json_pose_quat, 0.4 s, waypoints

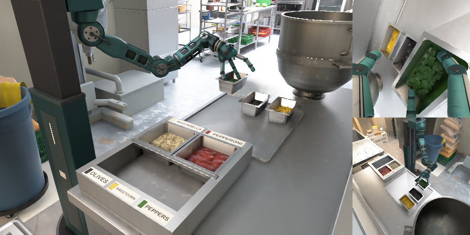R 535 -470 1029, 0 -58 -82, 0 82 -58, 135, tips 0 -80 152, 63 37 156, -64 37 157. Base. Camera -618 -987 1446, 70 54 -46, 61 -79 -1
{"arm": {"position": [0.535, -0.470, 1.029], "rotation": [0.001, 0.000, -0.953, 0.303], "gripper": 0.135, "thumb": [0.000, -0.080, 0.152], "index": [0.063, 0.037, 0.156], "middle": [-0.064, 0.037, 0.157]}, "base": [0.000, 0.000, 0.000]}

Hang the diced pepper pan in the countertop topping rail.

{"arm": {"position": [0.451, -0.528, 1.043], "rotation": [0.001, -0.001, -0.953, 0.303], "gripper": 0.148, "index": [0.093, 0.054, 0.140], "middle": [-0.092, 0.054, 0.141]}}
